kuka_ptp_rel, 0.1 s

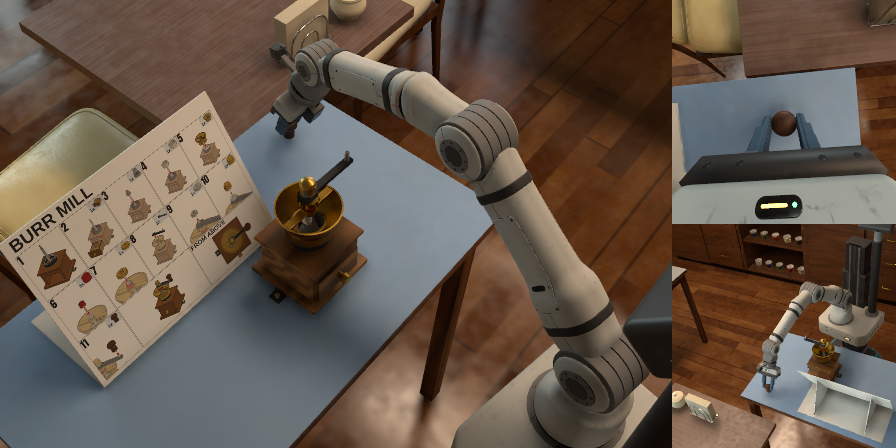R joints 0 46 65 4 47 -11, 817 15 46, 37 5 -93, 15 -99 0, 34. Torso joints 329. Camera -115 705 1245, 45 -40 -80, -65 -76 1

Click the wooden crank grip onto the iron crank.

PTP_REL {A1 -0.27, A2 -2.36, A3 1.47, A4 -0.19, A5 0.83, A6 0.41}
GRIP(23.5)
